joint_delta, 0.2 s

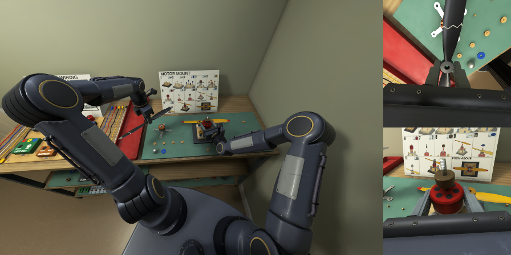R joints -11 62 15 110 -9 -51 -31, 545 114 115, 74 61 -26, 64 -77 0, 57. L joints 45 17 25 97 -29 63 -33, 408 423 175, 0 0 -100, -40 -92 0, 25. Torso joints 568. Base. Head 20 52. Camera 44 28 716, 58 21 -79, 35 -94 0

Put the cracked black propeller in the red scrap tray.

R500500500500500500500490 L542513445471523477579475 B500500500 E499500
